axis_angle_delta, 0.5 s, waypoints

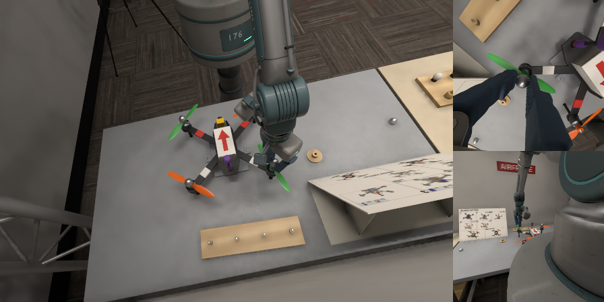R 654 -164 133, 0 0 -100, -97 -23 0, 22. Base. Camera 846 -328 684, -45 10 -89, 45 89 -12

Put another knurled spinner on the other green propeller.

position: -0.2 -0.1 -1.2; gripper: 0.1
base: 0.0 0.0 0.0
